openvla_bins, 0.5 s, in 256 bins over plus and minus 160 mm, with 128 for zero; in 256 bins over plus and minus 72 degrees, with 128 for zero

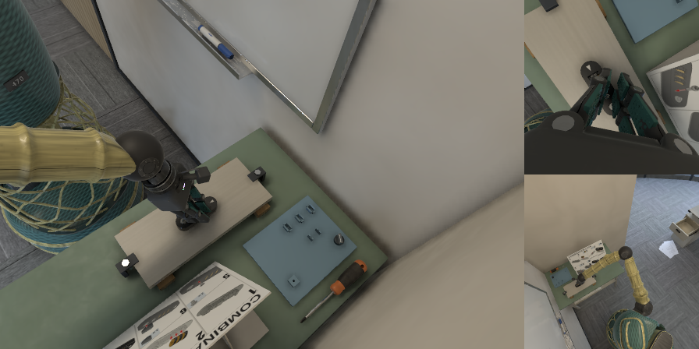R -145 84 774, 28 50 82, -11 86 -49, 14. Base. Camera 1595, 10 -48 -87

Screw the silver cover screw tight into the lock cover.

126 121 132 134 96 70 32 128 128 128
